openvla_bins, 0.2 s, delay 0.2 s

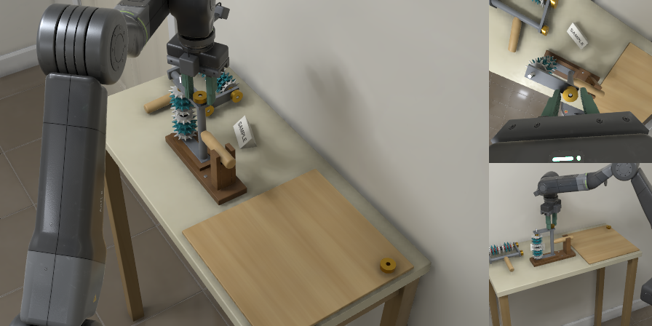R -88 -136 1439, 0 72 69, 90 30 -31, 38. Camera 1102, 0 -72 -70

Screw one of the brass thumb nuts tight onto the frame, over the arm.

128 128 128 128 128 128 0
